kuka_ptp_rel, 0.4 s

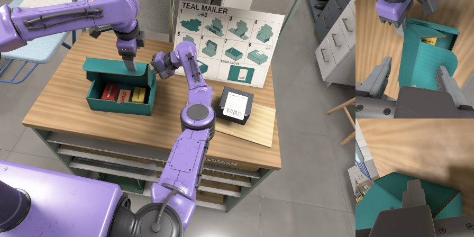R joints 87 15 80 34 -8 -84 29, 675 -50 58, -2 77 -64, 2 -64 -77, 0. L joints 123 0 73 63 -36 -102 7, 570 -47 237, 28 3 -96, -95 -11 -28, 77. Torso joints 664. Camera 13 -270 749, 56 6 -83, 18 -98 6

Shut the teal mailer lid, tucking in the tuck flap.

R: PTP_REL {A1 -0.05, A2 -0.22, A3 0.05, A4 -0.42, A5 0.10, A6 -0.26, A7 0.02}
R: GRIP(0.4)
L: PTP_REL {A1 -1.19, A2 1.93, A3 -1.68, A4 7.89, A5 -6.40, A6 6.36, A7 2.96}
L: GRIP(76.4)
